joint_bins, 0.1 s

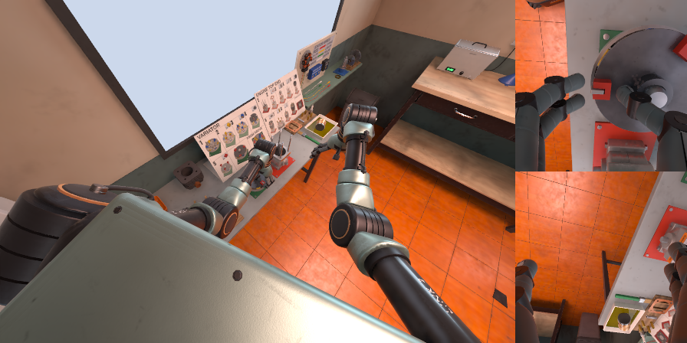R joints 46 -20 60 -14 -101 -78, 637 -63 291, 9 2 -100, 2 100 2, 126, tips 0 -75 146, 12 74 147, -12 74 147. L joints 22 -6 68 -5 -93 -106, 529 190 110, -4 0 -100, 31 95 -1, 31, tips 0 24 146, 12 -24 146, -12 -24 146. Torso joints 904. Base. Camera 120 30 854, 51 23 -83, 41 -91 0

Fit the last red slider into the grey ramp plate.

128 128 128 128 128 128 255 128 128 128 128 128 128 128 128 128 125 128 140 127 119 127 92 128 128 128 128 128 128 128 128 128 128 128 128 128
